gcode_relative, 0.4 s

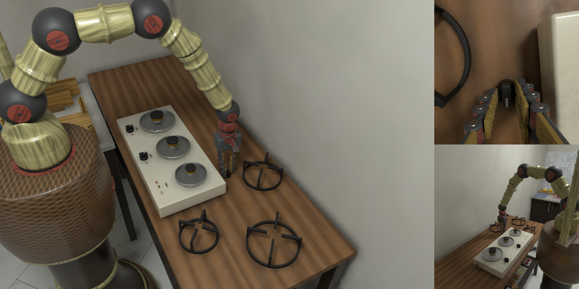R 628 39 39, 0 0 -100, -99 -10 0, 25. Base. Camera 339 -890 1008, 20 73 -66, 96 -27 -1

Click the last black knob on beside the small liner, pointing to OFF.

G91 G1 X0.2 Y0.5 Z-2.2 A-0.1 B0.1 C-0.2 S22.6
